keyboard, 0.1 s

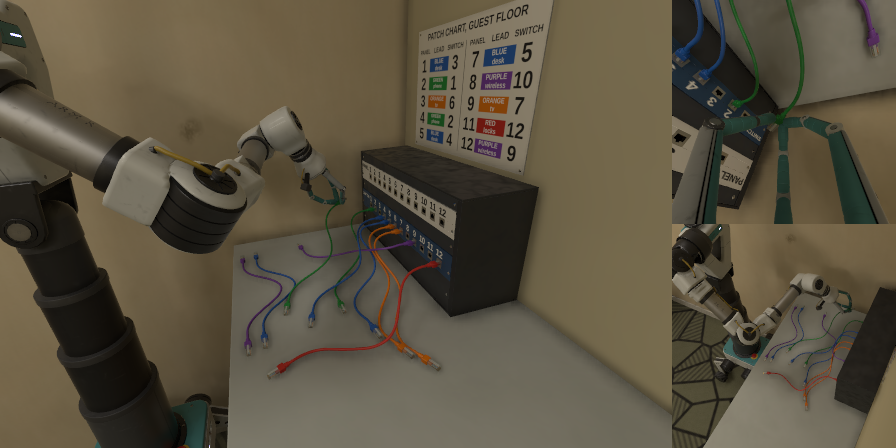R -20 311 896, 36 79 50, -77 -5 64, 7, tips 0 -20 199, 4 2 200, -4 1 200. Base. Camera 1262, -3 40 92, 100 6 0

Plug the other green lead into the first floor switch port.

> d12 w5 e3 l1 z4
